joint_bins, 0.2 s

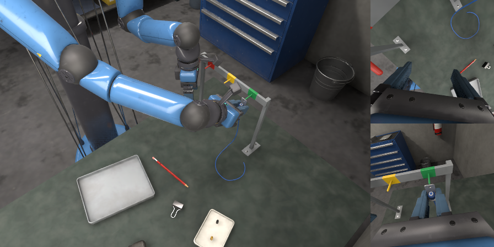R joints -33 40 44 59 -62 100, 551 285 235, -5 86 -50, 100 6 0, 20. L joints 3 -11 125 0 -106 -137, 383 229 181, 14 0 -99, 70 -70 10, 94. Torso joints 809. Camera 894 -196 883, -48 38 -79, 61 79 1

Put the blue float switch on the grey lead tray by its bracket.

136 109 171 120 112 146 37 128 128 128 128 128 128 255 128
